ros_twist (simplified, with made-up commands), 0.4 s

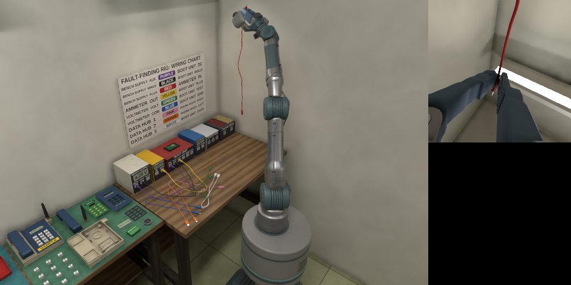R 522 -415 873, 87 -36 35, 36 93 7, 8. Base. Camera -455 1008 1087, 56 -66 -51, -77 -64 -1

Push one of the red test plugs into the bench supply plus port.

twist: {linear: {x: 0.000, y: 0.000, z: 0.000}, angular: {x: 0.00, y: 0.00, z: 0.00}}
gripper: {position: 0.008}
cmd_vel: {linear: {x: 0.000, y: 0.000}, angular: {z: 0.000}}
